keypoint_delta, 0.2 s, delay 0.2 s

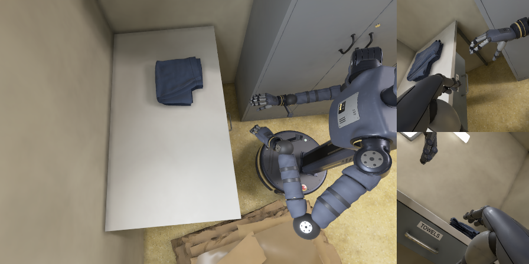R 321 1236 595, -86 50 -11, -50 -87 -6, 96, tips 15 -13 123, 21 106 124, 4 107 125, -13 107 122, -28 105 102. L 311 1123 356, -5 100 2, 41 4 -91, 96, tips 15 12 123, 21 -106 124, 4 -106 125, -12 -107 122, -28 -104 102. Base. Camera 2025, -2 94 33, 100 2 0

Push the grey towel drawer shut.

R506498500500500499501499499t500499500i500501500m500500500r500500500l500500500 L500500500t500500500i500500500m500500500r500500500l500500500 B500500500
